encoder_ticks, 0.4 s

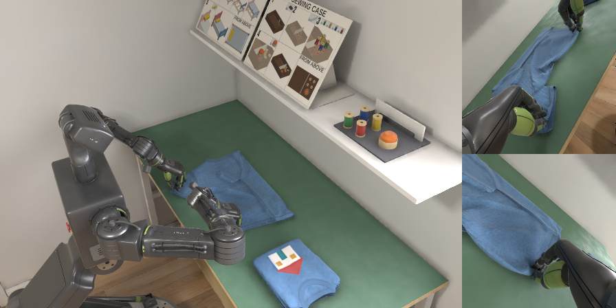R joints 90 36 -105 124 43 -80 97, 442 -88 16, 2 1 -100, 100 0 2, 1, tips 15 38 126, 21 53 126, 4 56 126, -12 48 122, -28 49 110. L joints 64 77 -81 143 44 -59 53, 352 213 17, 1 0 -100, -92 38 -1, 0, tips 15 -37 125, 22 -51 126, 4 -52 126, -12 -48 122, -27 -49 110. Torso joints 302. Base. Camera -30 -1229 1239, 32 74 -59, 90 -44 -6
3069,2458,859,3458,2535,1141,3151,1,15,38,126,21,53,126,4,56,126,-12,48,122,-28,49,110,2780,2929,1123,3671,2554,1379,2647,0,15,-37,125,22,-51,126,4,-52,126,-12,-48,122,-27,-49,110,302,0,0,2048

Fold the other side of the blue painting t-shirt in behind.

3066,2458,857,3458,2535,1142,3151,0,20,77,105,19,31,115,5,42,120,-12,48,122,-28,49,110,2779,2929,1121,3671,2554,1379,2646,0,17,-62,115,20,-38,121,5,-44,122,-12,-48,122,-27,-49,109,302,0,0,2048
